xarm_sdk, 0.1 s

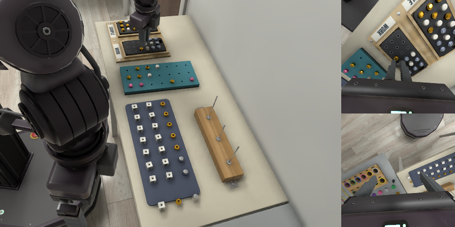R 405 -325 258, 0 0 -100, 0 100 0, 110. L 415 273 60, 1 0 -100, 41 91 0, 11. Base. Camera 496 -490 693, 4 60 -80, 99 8 12
right.set_servo_cartesian([405.2, -325.0, 258.0, 179.9, -0.1, 180.0])
right.set_gripper_position(850)
left.set_servo_cartesian([415.4, 272.9, 59.9, 180.0, 0.3, 155.7])
left.set_gripper_position(88)
base.move(0.0, 0.0, 0.0)

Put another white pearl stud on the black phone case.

right.set_servo_cartesian([405.1, -324.9, 258.0, 179.9, -0.1, 180.0])
left.set_servo_cartesian([397.3, 290.5, 58.0, 180.0, 0.2, 156.5])
left.set_gripper_position(3)
base.move(0.0, -0.2, 0.0)
